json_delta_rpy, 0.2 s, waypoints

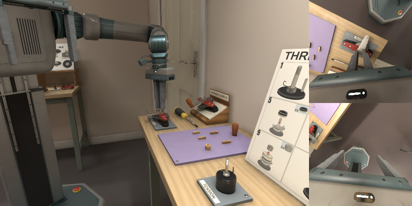R 442 -23 286, 0 0 -100, 0 -100 0, 128. L 464 395 64, 0 0 -100, -100 6 0, 17. Base. Camera 958 -209 289, -64 73 -26, 76 65 -4

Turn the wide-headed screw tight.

{"right": {"position": {"x": -0.2, "y": -0.1, "z": -0.5}, "rotation": {"roll": 0.0, "pitch": -0.1, "yaw": 0.0}}, "left": {"rotation": {"roll": 0.0, "pitch": 0.1, "yaw": 35.5}}, "base": {"forward": -0.3, "left": 0.0, "turn_left": 0.0}}
